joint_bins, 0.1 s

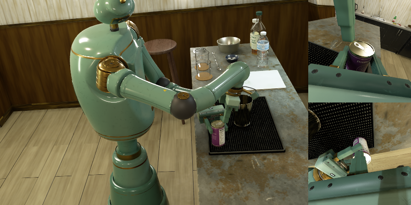R joints 80 36 -78 88 -136 128 5, 457 -200 128, -23 -1 -97, 2 -100 0, 0. L joints 27 -3 -46 82 -119 42 -67, 426 -204 87, 22 -96 -17, -98 -22 0, 52. Torso joints 472. Camera 337 -1513 951, -11 87 -48, 99 6 -11

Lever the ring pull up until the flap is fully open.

127 128 128 128 128 127 128 0 128 128 128 128 128 128 128 97 128
